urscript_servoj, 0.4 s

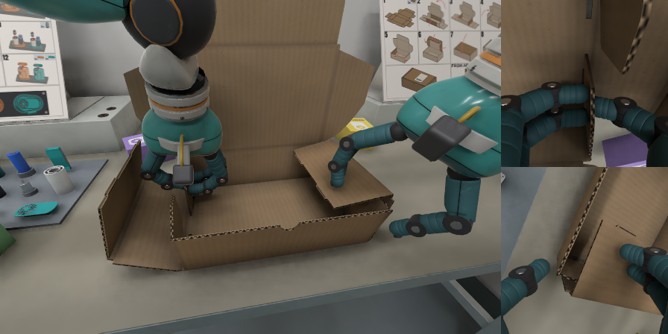R joints 106 67 -118 127 68 -35 50, 394 -146 74, 21 29 -93, 72 60 35, 70, tips 0 -42 141, 12 41 143, -12 50 146. L joints 89 41 -90 105 66 -78 8, 461 95 41, 26 13 -96, -18 98 9, 0, tips 0 12 129, 12 -4 130, -12 -3 129. Torso joints 478. Base. Head 0 33. Camera 197 0 252, 84 0 -55, 0 -100 0
servoj([1.8560, 1.1744, -2.0522, 2.2225, 1.1891, -0.6047, 0.8670]) # right
rq_move(113) # right
set_thumb([0.000, -0.042, 0.141]) # right
set_index([0.012, 0.041, 0.143]) # right
set_middle([-0.012, 0.050, 0.146]) # right
servoj([1.5558, 0.7186, -1.5788, 1.8287, 1.1500, -1.3588, 0.1320]) # left
rq_move(255) # left
set_thumb([0.000, 0.012, 0.129]) # left
set_index([0.012, -0.004, 0.130]) # left
set_middle([-0.012, -0.003, 0.129]) # left
set_torso([0.478])
set_base([0.000, 0.000, 0.0000])
set_head([0.0003, 0.5790])

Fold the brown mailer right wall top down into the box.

servoj([1.7732, 1.1257, -1.9386, 2.2771, 0.9733, -0.7884, 1.4105]) # right
rq_move(122) # right
set_index([0.012, 0.040, 0.143]) # right
set_middle([-0.012, 0.039, 0.143]) # right
servoj([1.5530, 0.7106, -1.5831, 1.8208, 1.1511, -1.3602, 0.1288]) # left
set_thumb([0.000, -0.005, 0.118]) # left
set_index([0.012, 0.010, 0.119]) # left
set_middle([-0.012, 0.010, 0.119]) # left
